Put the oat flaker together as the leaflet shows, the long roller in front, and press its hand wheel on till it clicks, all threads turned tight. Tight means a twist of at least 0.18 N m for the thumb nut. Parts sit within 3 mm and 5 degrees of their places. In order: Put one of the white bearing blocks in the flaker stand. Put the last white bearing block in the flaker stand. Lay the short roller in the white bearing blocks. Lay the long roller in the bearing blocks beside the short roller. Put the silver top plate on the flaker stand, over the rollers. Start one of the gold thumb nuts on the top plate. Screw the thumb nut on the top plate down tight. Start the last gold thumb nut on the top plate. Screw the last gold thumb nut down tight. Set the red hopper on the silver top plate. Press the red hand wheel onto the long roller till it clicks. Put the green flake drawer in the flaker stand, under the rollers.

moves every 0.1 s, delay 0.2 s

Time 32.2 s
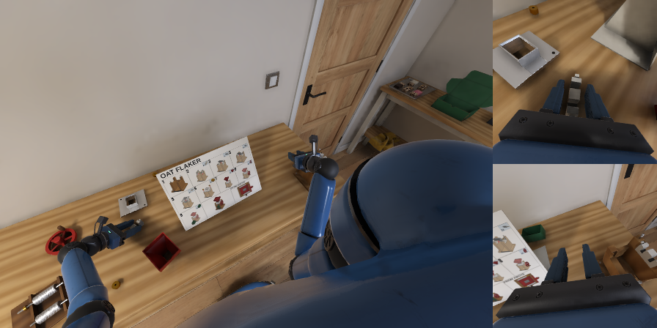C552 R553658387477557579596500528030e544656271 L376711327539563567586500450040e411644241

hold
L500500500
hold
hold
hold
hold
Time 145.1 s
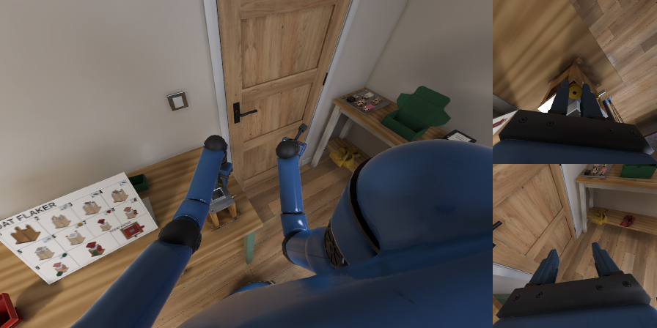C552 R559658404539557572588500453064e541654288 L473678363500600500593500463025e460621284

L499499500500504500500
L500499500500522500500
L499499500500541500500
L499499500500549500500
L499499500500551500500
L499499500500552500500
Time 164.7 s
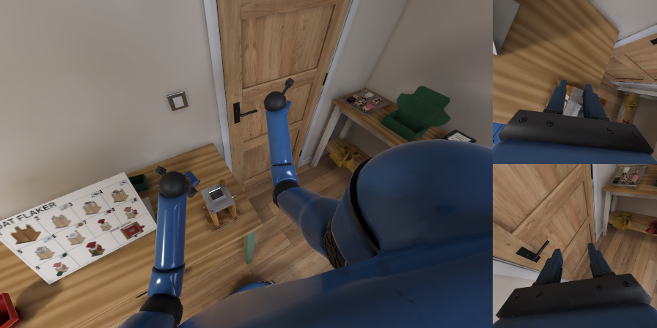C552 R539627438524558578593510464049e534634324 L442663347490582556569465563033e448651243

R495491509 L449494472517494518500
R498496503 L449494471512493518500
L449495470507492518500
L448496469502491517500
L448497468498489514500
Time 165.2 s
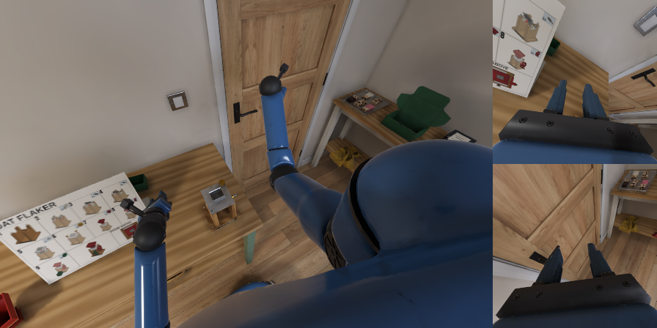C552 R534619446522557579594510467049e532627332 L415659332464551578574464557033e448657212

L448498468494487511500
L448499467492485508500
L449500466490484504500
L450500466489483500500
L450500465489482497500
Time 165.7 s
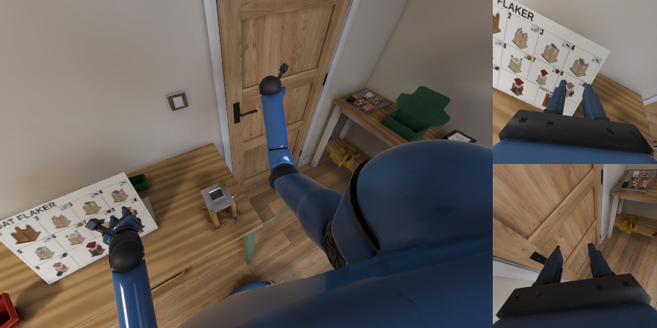C552 R534619446522557579594510467049e532627332 L387658314438543565567485573033e451656205

L451500466489482496500
L456500470492484496500
L464499475495487497500
L475499482497491499500
L486499489499495500500
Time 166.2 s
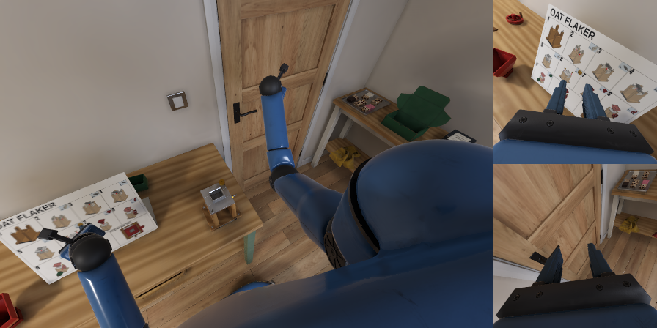C552 R534619446522557579594510467049e532627331 L361658296425556535541498591033e446657215

L494500495500497500500
hold
hold
hold
hold
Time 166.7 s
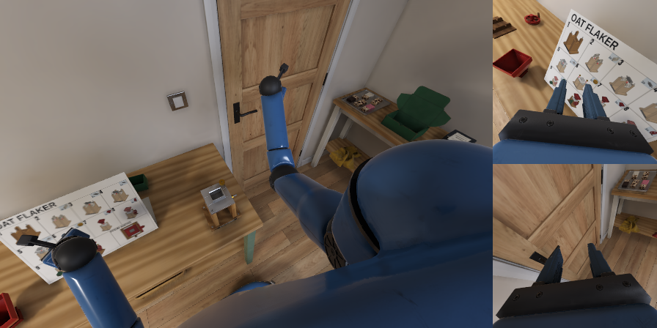C552 R534619446522557579594510467049e532627332 L353657291422557526532500595033e444656218

hold
R499500500
hold
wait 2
B500502501
B501507502
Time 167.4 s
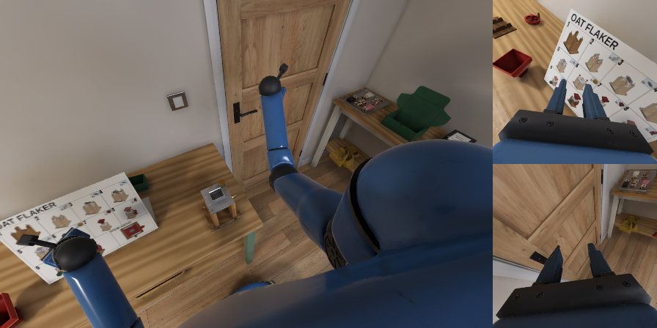C552 R534619446522557579594510467049e532627332 L353658291422557526532500595033e444656218

B503512503
B504517505
B505523507
B506528509
B508533510
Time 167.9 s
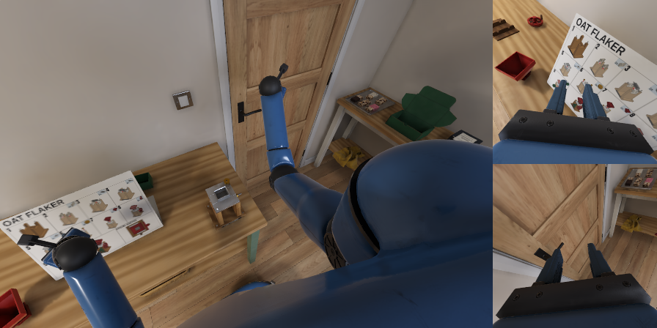C552 R533620446522557579594510467049e531627331 L353657291422557526532500595033e443656218

B509538511
B509542512
B510546514
B511550516
L499500499 B512555517
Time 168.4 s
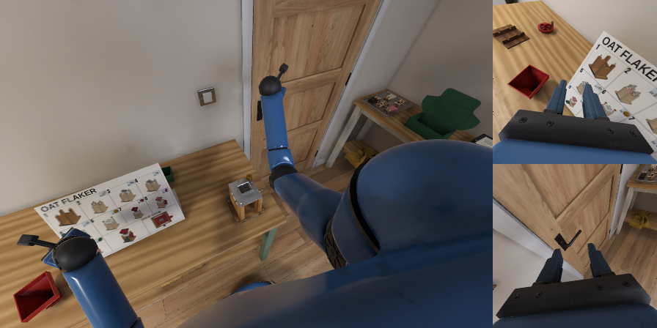C552 R533620446522557579594510467049e534627332 L353657291422557526532500595033e446656219

B512558517
B513561518
B514563519
B514566520
B514568521
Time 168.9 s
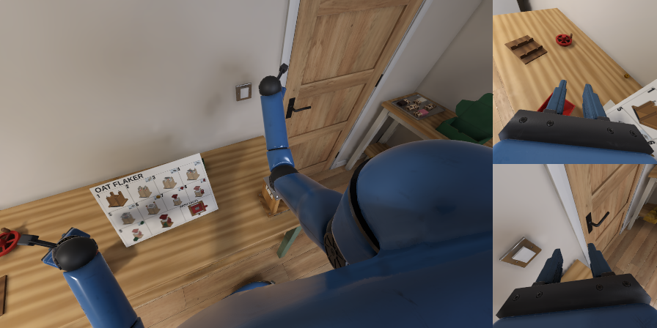C552 R533619446522557579594510467049e536627332 L353657291422557526532500595033e447656219

B514569521
B515570521
B515571521
B515571522
B515571522
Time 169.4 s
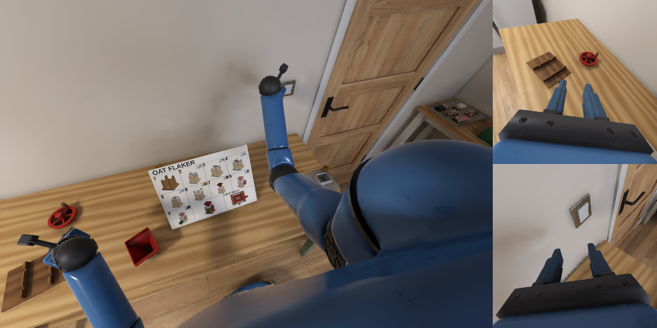C552 R534619446522557579594510467049e532627331 L353657291422557526532500595033e444656218

B515570521
B515570521
B515568521
B514566520
B513563519
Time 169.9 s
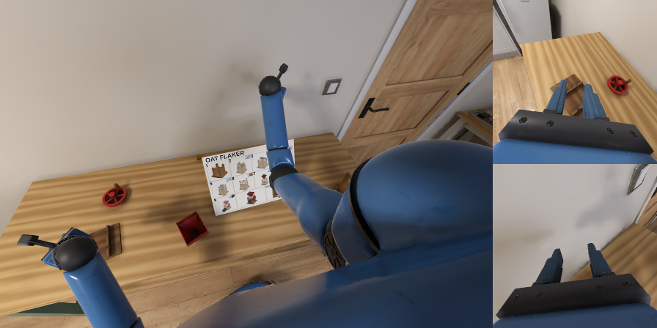C552 R534619446522557579594510467049e537627332 L353658291422557526532500595033e448656219

B513561519
B513559518
B512555516
B511551515
B510547515
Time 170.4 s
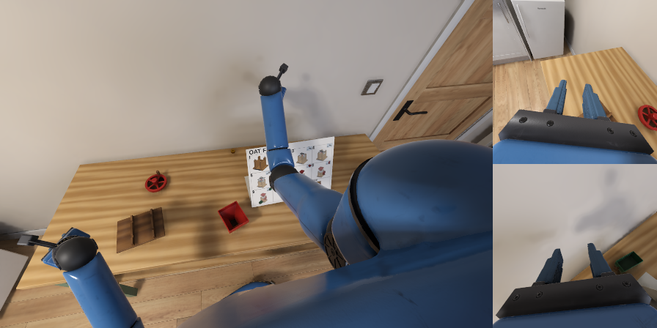C552 R534619446522557579594510467049e532627332 L353658291422557526532500595033e444656218

B509543513
B509538511
B508533510
B506528509
B505523507
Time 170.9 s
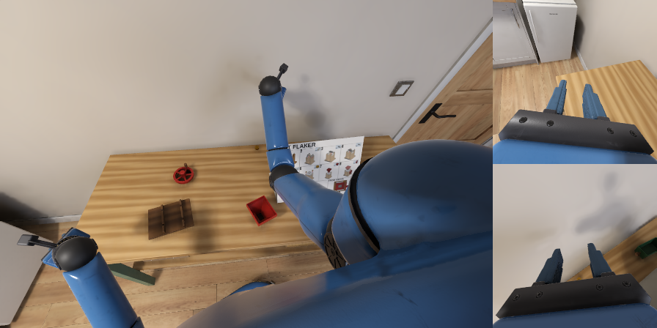C552 R534619446522557579594510467049e535627332 L354658291423557526532500595033e446656219

B504518505
B503512504
B502507502
hold
hold
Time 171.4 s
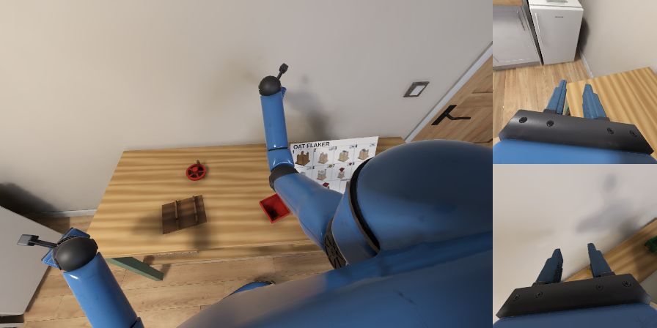C552 R534619446522557579594510467049e533627332 L354658291423557526532500595033e445656218

hold
hold
hold
hold
R499500499 L499501499
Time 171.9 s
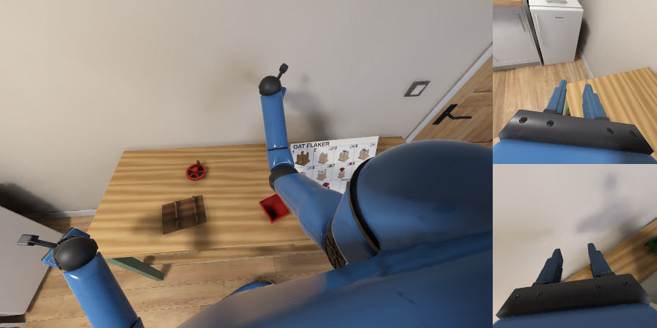C552 R533619446522557579594510467049e531627331 L353657291422557526532500595033e443656218

R500504500e500504500 L500504500e500504500
R501510500e500510500 L501510500e500511500
R501516500e500517500 L501515500e500517500
R500521500e500520500 L500520500e500520500
R500525500e500522499 L500525500e501521499
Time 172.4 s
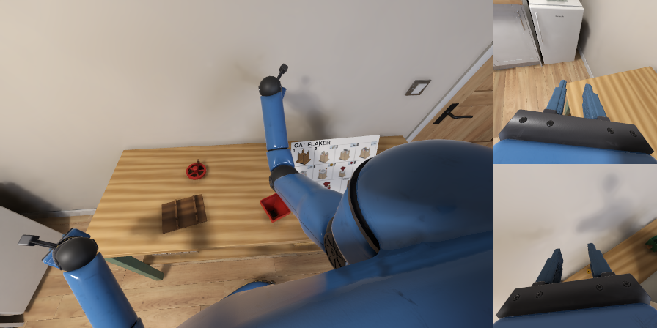C552 R534619446522557579594510467049e532626332 L353658291422557526532500595033e444655218

R500524500e500522499 L500525500e501521499
R500522500e500521499 L500522500e501521499
R500520500e500520500 L500519500e500520500
R500519499e500520500 L500519500e500520500
R500520499e500520500 L500520500e500520500
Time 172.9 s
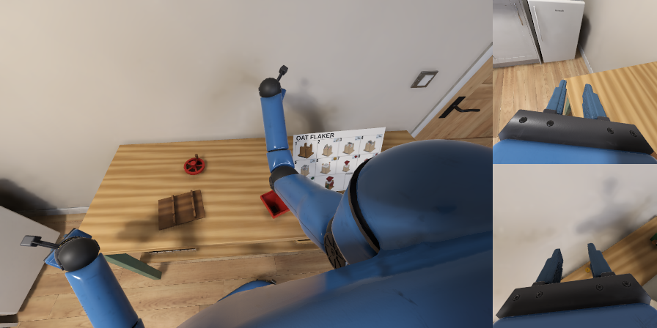C552 R534621446522557579594510467049e532626331 L353659291422557526532500595033e444655217

R500519500e500520500 L500519499e500520500
R500519500e500520501 L500519499e500520500
R500519500e500520500 L500519500e500520500
R500519500e500520500 L500519500e500520500
R500520500e500520500 L500520500e500520500
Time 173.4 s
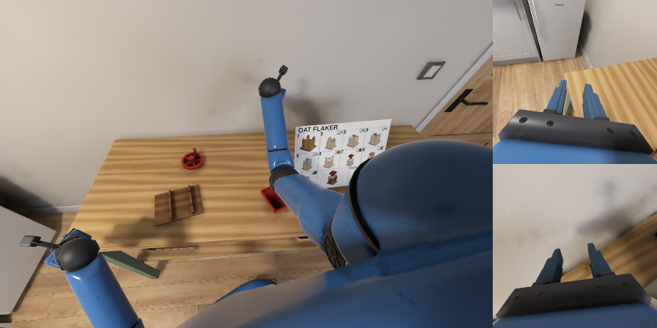C552 R534621446522557579594510467049e532627331 L353659291422557526532500595033e444656217

R500519499e500520500 L500519500e500520500
R500519499e500520500 L500519500e500520500
R500520500e500520500 L500519500e500520500
R500519500e500520500 L500519500e500520500
R501515500e500518502 L500515500e499520501
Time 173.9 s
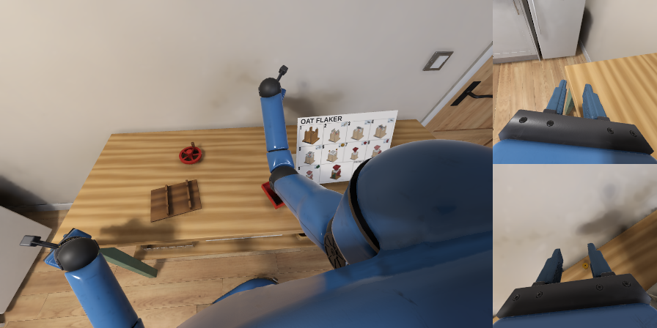C552 R533621446522557579594510467049e532626331 L353659291422557526532500595033e444655217

R501508500e500513502 L500509500e499515502
R500503500 Le499507501
hold
hold
R500500499
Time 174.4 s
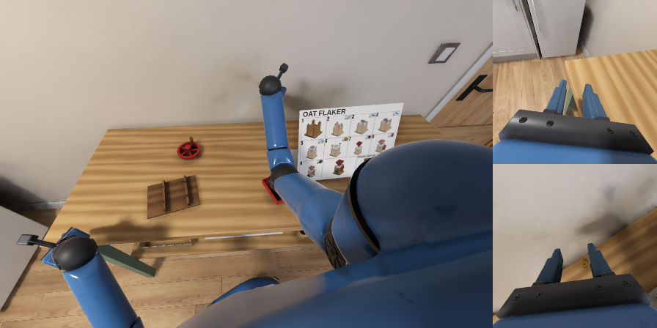C552 R534619446522557579594510467049e532627332 L353657291422557526532500595033e444656218

hold
R500502500
R500511500
R501522501500499499500
R501536501499497497500
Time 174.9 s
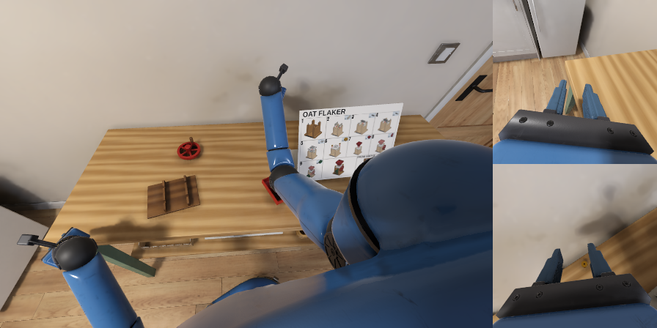C552 R533620446522557579594510467049e532627331 L353657291422557526532500595033e444656218

R501548502499496496500
R501553502499495496500
R501552502499495496500
R501546501499496496500
R501538501499497497500
